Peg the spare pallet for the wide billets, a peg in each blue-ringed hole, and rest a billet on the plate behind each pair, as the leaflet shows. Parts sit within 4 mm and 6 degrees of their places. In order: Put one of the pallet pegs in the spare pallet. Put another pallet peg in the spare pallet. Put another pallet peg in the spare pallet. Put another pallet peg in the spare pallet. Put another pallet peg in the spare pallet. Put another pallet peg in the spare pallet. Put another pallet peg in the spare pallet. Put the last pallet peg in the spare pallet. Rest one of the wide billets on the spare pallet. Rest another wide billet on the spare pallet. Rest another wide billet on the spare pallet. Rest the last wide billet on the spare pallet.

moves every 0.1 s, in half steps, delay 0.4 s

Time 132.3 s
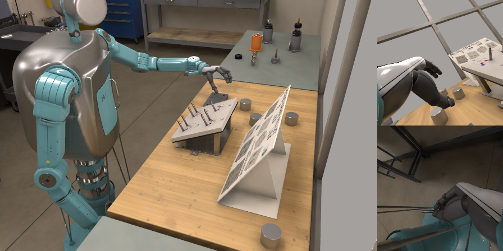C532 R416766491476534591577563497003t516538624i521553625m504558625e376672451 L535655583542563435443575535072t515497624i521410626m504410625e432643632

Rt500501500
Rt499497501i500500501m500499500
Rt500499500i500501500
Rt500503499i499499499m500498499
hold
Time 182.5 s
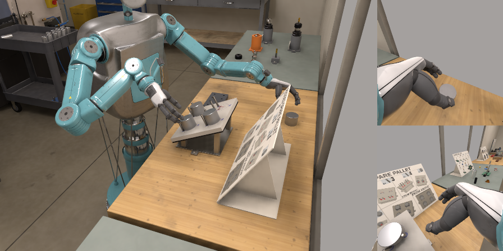C532 R486635488571570504506500400072t515503624i521591625m504591625e394637481 L608667555529571436409500459073t515497624i521409626m504409625e525647631

L510544484t500493500i500504500m500503500
L510540484t500496500i500504500m500504500
L508532485t500492500i500509500m500510500
L504518491t500499500i500501500m500501500
Lt500492500i500504500m500502500
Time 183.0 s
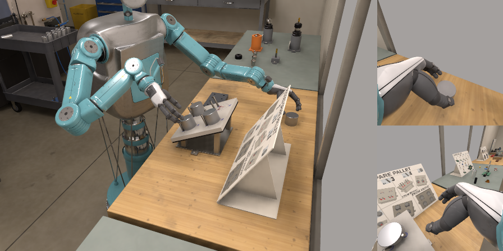C532 R486635488571570504506500400072t515503624i521591625m504591625e394637481 L611675553529571436409500459069t515495624i521411626m504411625e524647627

Lt500485498i500507499m500502499
Lt501480498i500512499m500507499
hold
Lt501483497i499513498m500508499
L501490502i499514498m500508499
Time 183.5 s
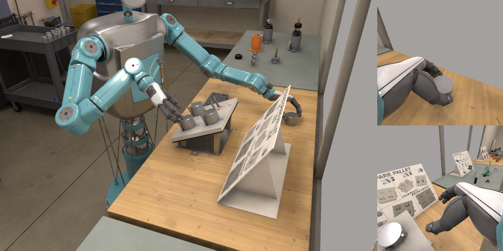C532 R486635488571570504506500400072t515503624i521591625m504591625e394637481 L612680550529571436409500459053t515486624i521418625m504416625e524646623

L500472500t501482497e510492511
L495444498499502498500i500513499
L486418498
L469408496498506496500
L448410491498512492500
L429424489499516489500
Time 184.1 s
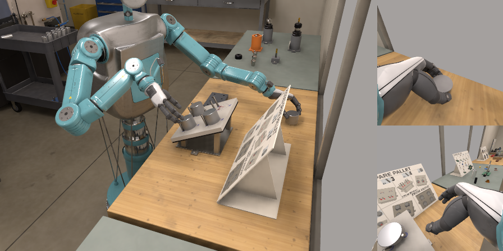C532 R486635488571570504506500400072t515503624i521591625m504591625e394637481 L611674550529571436409500459050t514484624i521420625m504419625e525646625

L415436487498518487500e491518539
L408446487495520487500e489520539
L404452484495522487500e486520534
L402456485497522486500e487518527
L401458483497522486500t503481497e487514522
